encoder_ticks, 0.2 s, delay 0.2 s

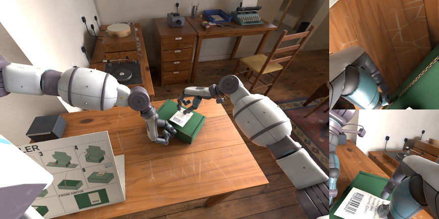R joints 74 15 -59 80 92 -64 -31, 667 193 876, -31 27 -91, 17 96 23, 3, tips 19 41 152, 24 75 155, 9 55 93. L joints 90 70 -96 122 -86 46 16, 533 185 836, 52 -67 -53, 73 3 68, 0, tips 22 -47 152, 25 -65 153, 8 -54 92. Torso joints 477. Base. Head 29 49. Camera 185 38 1437, 58 32 -75, 48 -88 0
2893,2218,1378,2956,3093,1316,1695,3,19,41,152,24,75,155,9,55,93,3072,2842,952,3441,1069,2574,2229,0,22,-47,152,25,-65,153,8,-54,92,477,0,0,2048,2373,2600

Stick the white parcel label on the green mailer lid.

2881,2225,1375,2975,3086,1322,1705,16,19,28,155,24,75,155,9,55,93,3072,2838,954,3435,1072,2576,2227,0,22,-50,151,26,-62,152,9,-54,85,477,0,0,2048,2371,2598
